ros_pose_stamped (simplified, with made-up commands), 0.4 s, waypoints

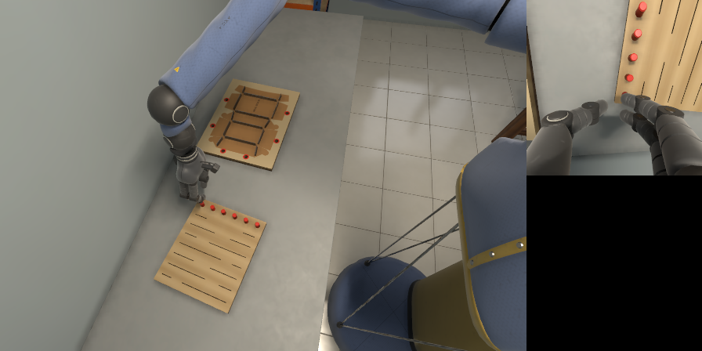R 821 -119 75, 1 6 -100, 9 99 6, 20, tips 0 -22 176, 15 20 178, -15 20 178. Base. Camera 495 258 904, 15 -48 -86, -97 -22 -4
pose: {position: {x: 0.8210, y: -0.1190, z: 0.0747}, orientation: {x: 0.045, y: 0.998, z: 0.031, w: 0.003}}
gripper: {position: 0.0196}
thumb: {thumb_x: 0.0000, thumb_y: -0.0220, thumb_z: 0.1764}
index: {index_x: 0.0152, index_y: 0.0201, index_z: 0.1779}
middle: {middle_x: -0.0152, middle_y: 0.0203, middle_z: 0.1780}
base: {forward: 0.0000, left: 0.0000, turn_left: 0.000}

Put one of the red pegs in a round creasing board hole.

pose: {position: {x: 0.8254, y: -0.0933, z: 0.0624}, orientation: {x: 0.045, y: 0.998, z: 0.036, w: 0.004}}
gripper: {position: 0.0185}
thumb: {thumb_x: 0.0000, thumb_y: -0.0221, thumb_z: 0.1764}
index: {index_x: 0.0152, index_y: 0.0197, index_z: 0.1778}
middle: {middle_x: -0.0152, middle_y: 0.0204, middle_z: 0.1780}
base: {forward: 0.0000, left: 0.0001, turn_left: 0.000}
